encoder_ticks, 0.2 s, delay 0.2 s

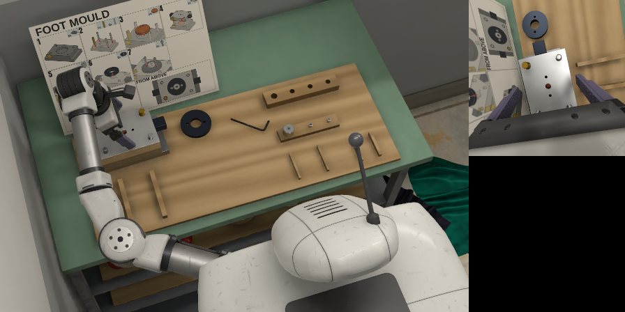R joints -65 91 76 69 73 100 80, 781 244 125, 1 -36 -93, -100 -3 0, 110. Torso joints 562. Base. Camera -196 278 1684, 46 -15 -88, -30 -95 1
1313,3081,2918,2827,2879,3185,2962,110,562,0,0,2048

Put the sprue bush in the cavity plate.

1304,3084,2911,2855,2875,3176,2926,70,562,0,0,2048
